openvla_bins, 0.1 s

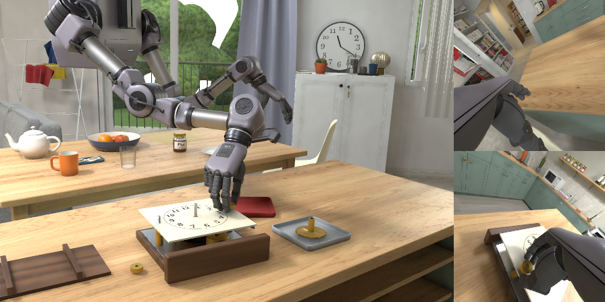R 6 119 1036, -2 97 23, -49 19 -85, 28, tips 14 25 124, 22 68 125, 5 68 125, -11 40 66, -27 37 59. L 172 -118 1699, -2 97 23, -95 -9 29, 96, tips 15 12 123, 26 -105 124, 5 -106 125, -16 -106 122, -40 -102 103. Base. Camera 1301, 2 -97 -23

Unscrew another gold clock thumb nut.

128 128 128 128 128 128 69 128 130 128 128 126 128 128 127 128 128 128 128 128 128 128 128 128 128 128 128 128 255 128 128 128 128 128 128 128 128 128 128 128 128 128 128 128 128 128 128
